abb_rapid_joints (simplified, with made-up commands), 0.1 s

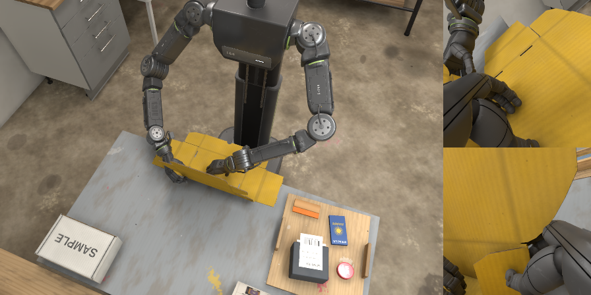R joints 24 37 -48 78 115 -26 -9, 522 -97 906, -10 86 -50, 99 11 0, 16, tips 13 32 101, 17 71 107, 3 51 104, -10 64 102, -23 66 92. L joints 58 30 -94 85 86 -37 -38, 454 17 875, 0 0 -100, -9 100 0, 46, tips 13 -10 105, 17 -70 105, 3 -67 105, -11 -68 102, -23 -69 92. Torso joints 856. Base. Camera 1041 276 2109, -49 -20 -85, -37 93 -1
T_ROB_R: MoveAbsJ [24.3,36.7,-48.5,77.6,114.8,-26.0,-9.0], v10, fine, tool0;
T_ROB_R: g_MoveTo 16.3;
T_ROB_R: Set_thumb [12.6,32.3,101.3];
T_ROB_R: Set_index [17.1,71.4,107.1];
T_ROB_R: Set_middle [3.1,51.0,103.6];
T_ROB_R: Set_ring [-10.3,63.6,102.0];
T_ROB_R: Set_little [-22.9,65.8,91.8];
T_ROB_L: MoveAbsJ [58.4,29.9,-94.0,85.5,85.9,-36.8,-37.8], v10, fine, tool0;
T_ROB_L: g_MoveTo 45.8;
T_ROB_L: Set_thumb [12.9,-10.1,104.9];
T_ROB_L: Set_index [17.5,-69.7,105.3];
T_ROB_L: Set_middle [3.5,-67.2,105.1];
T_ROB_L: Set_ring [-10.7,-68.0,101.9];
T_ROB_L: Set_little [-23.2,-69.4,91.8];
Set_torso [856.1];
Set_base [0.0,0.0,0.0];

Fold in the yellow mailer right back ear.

T_ROB_R: MoveAbsJ [24.8,36.4,-48.8,77.2,114.5,-26.0,-8.6], v20, fine, tool0;
T_ROB_R: g_MoveTo 0.3;
T_ROB_R: Set_thumb [13.6,37.1,100.3];
T_ROB_R: Set_index [17.1,70.4,107.1];
T_ROB_R: Set_middle [4.1,46.1,102.6];
T_ROB_R: Set_ring [-10.3,62.0,102.1];
T_ROB_R: Set_little [-22.8,63.8,91.8];
T_ROB_L: MoveAbsJ [57.5,29.4,-94.1,83.8,86.5,-36.5,-39.4], v80, fine, tool0;
T_ROB_L: g_MoveTo 38.3;
T_ROB_L: Set_thumb [12.9,-19.1,103.9];
T_ROB_L: Set_index [17.4,-65.7,105.3];
T_ROB_L: Set_middle [3.5,-66.2,105.1];
T_ROB_L: Set_ring [-10.6,-67.9,101.8];
T_ROB_L: Set_little [-23.5,-69.2,92.0];
Set_torso [855.3];
